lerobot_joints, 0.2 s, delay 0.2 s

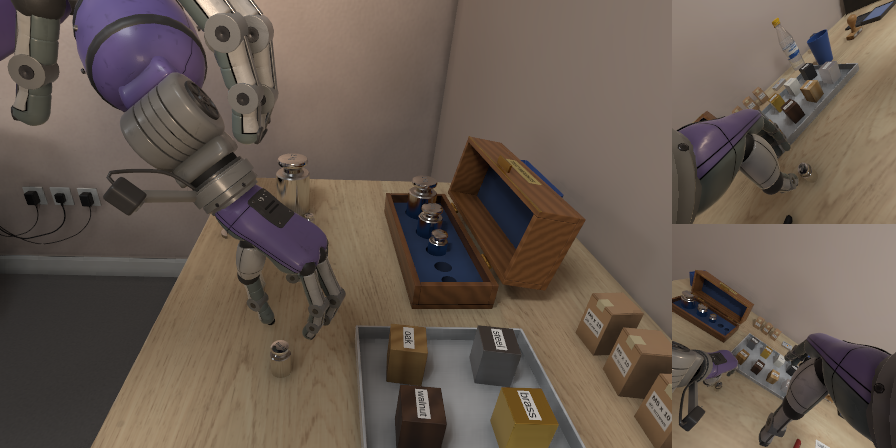R joints 148 8 -71 100 -94 108 -90, 412 82 317, 0 0 -100, 100 0 0, 96, tips 15 -12 123, 21 106 124, 4 106 125, -13 107 122. L joints -11 123 29 132 57 -38 69, 473 191 69, 6 -1 -100, -95 31 -6, 35, tips 15 -22 124, 23 -72 126, 6 -72 125, -10 -40 66. Torso joints 400. Camera 511 -146 380, 2 86 -50, 100 -1 3
{"right_j1.pos": 148.4, "right_j2.pos": 7.7, "right_j3.pos": -71.5, "right_j4.pos": 100.0, "right_j5.pos": -94.4, "right_j6.pos": 108.5, "right_j7.pos": -89.7, "right_grip.pos": 100, "right_thumb_x.pos": 14.9, "right_thumb_y.pos": -12.0, "right_thumb_z.pos": 123.1, "right_index_x.pos": 21.1, "right_index_y.pos": 105.6, "right_index_z.pos": 124.2, "right_middle_x.pos": 3.9, "right_middle_y.pos": 106.3, "right_middle_z.pos": 125.3, "right_ring_x.pos": -12.6, "right_ring_y.pos": 106.7, "right_ring_z.pos": 121.6, "left_j1.pos": -11.1, "left_j2.pos": 123.3, "left_j3.pos": 29.5, "left_j4.pos": 131.5, "left_j5.pos": 57.0, "left_j6.pos": -38.1, "left_j7.pos": 69.1, "left_grip.pos": 37, "left_thumb_x.pos": 15.5, "left_thumb_y.pos": -21.5, "left_thumb_z.pos": 124.3, "left_index_x.pos": 23.4, "left_index_y.pos": -72.2, "left_index_z.pos": 125.5, "left_middle_x.pos": 6.1, "left_middle_y.pos": -71.7, "left_middle_z.pos": 125.1, "left_ring_x.pos": -10.0, "left_ring_y.pos": -40.2, "left_ring_z.pos": 66.0, "t1.pos": 399.6}

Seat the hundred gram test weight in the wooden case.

{"right_j1.pos": 148.4, "right_j2.pos": 7.7, "right_j3.pos": -71.5, "right_j4.pos": 100.0, "right_j5.pos": -94.4, "right_j6.pos": 108.4, "right_j7.pos": -89.7, "right_grip.pos": 100, "right_thumb_x.pos": 14.9, "right_thumb_y.pos": -12.0, "right_thumb_z.pos": 123.1, "right_index_x.pos": 21.1, "right_index_y.pos": 105.6, "right_index_z.pos": 124.2, "right_middle_x.pos": 3.9, "right_middle_y.pos": 106.3, "right_middle_z.pos": 125.3, "right_ring_x.pos": -12.6, "right_ring_y.pos": 106.7, "right_ring_z.pos": 121.6, "left_j1.pos": -13.1, "left_j2.pos": 123.4, "left_j3.pos": 30.8, "left_j4.pos": 133.7, "left_j5.pos": 53.7, "left_j6.pos": -39.9, "left_j7.pos": 73.1, "left_grip.pos": 37, "left_thumb_x.pos": 15.3, "left_thumb_y.pos": -21.7, "left_thumb_z.pos": 124.3, "left_index_x.pos": 24.2, "left_index_y.pos": -72.1, "left_index_z.pos": 125.5, "left_middle_x.pos": 6.0, "left_middle_y.pos": -71.7, "left_middle_z.pos": 125.1, "left_ring_x.pos": -10.0, "left_ring_y.pos": -40.1, "left_ring_z.pos": 65.5, "t1.pos": 399.6}
